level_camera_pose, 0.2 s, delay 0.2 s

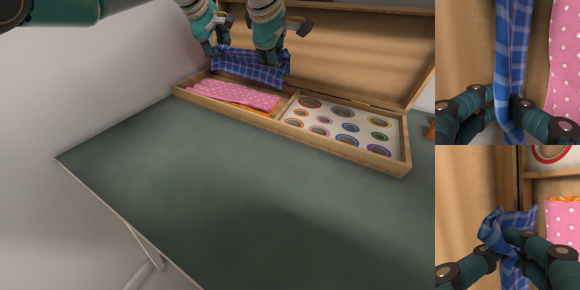R 144 153 493, 39 73 56, -41 68 -61, 0, tips 0 -9 147, 12 3 148, -12 4 148. L 10 162 585, 37 74 56, -42 67 -61, 0, tips 0 4 147, 12 -11 148, -12 -11 147. Base. Head 10 42. Camera 263, 0 67 74, 100 0 0
R536538373539573556459568439000t500500500i500500500m500500500 L502541396537574556458567439000t500500500i500500500m500500500 B500500500 E500500

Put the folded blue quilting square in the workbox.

R535545371538575554458566438000t500512494i500490495m500490495 L501548395535577553456564437000t500488494i500511496m500510496
